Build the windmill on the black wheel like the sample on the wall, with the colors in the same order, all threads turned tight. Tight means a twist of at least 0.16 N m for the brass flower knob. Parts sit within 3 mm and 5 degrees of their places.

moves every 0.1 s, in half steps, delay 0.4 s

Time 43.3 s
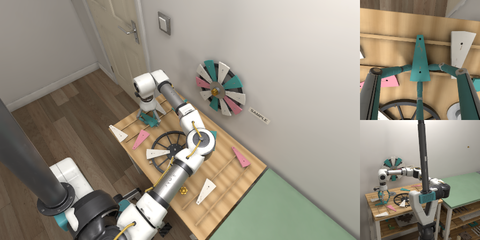C556 R464713390500600500595500531046t500471699i526515699m475514699e518645320

R529474478500486500500
R556476460500476500500
R578478445500468500500
R599482430500460500500
R609486423500456500500
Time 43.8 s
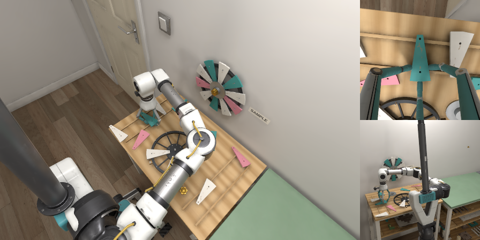C556 R465711390500600500595500532045t500471699i526515699m475514699e519644319

R616488419499454498500
R617492416497454499500
R617494416497454499500
R615498417498454501500
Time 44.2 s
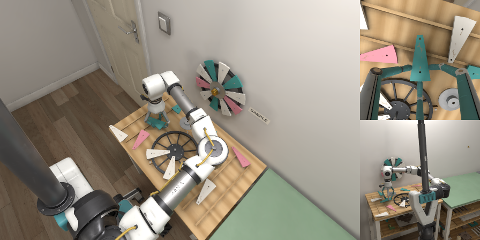C556 R477708381500600501588500548045t500471699i526515699m475514699e529643309

R616500419500454500500e548504386
R614502420499456498500
R599502430499462498500
R579504444497468499500
